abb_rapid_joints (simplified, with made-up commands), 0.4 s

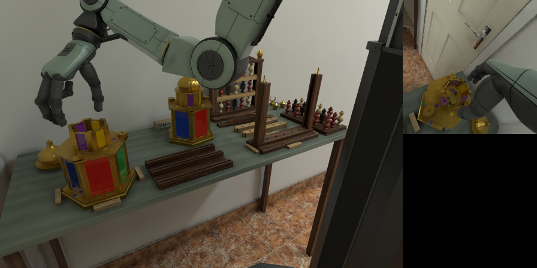R joints 19 19 95 39 -107 -70, 581 -41 217, 0 0 -100, 41 91 0, 84, tips 19 5 149, 30 107 150, 8 109 150, -13 48 80. Torso joints 753. Base. Camera 201 469 423, 14 -89 -43, -99 -15 -1
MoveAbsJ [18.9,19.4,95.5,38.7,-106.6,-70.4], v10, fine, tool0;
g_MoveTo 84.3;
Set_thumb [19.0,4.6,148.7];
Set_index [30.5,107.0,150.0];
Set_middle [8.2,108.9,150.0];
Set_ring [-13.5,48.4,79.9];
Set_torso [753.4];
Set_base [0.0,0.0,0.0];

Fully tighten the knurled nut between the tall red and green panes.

MoveAbsJ [18.7,25.2,81.4,37.3,-101.1,-77.0], v150, fine, tool0;
g_MoveTo 51.8;
Set_thumb [19.0,21.6,148.7];
Set_index [30.5,89.5,150.0];
Set_middle [8.2,91.0,150.0];
Set_ring [-13.5,48.4,80.0];
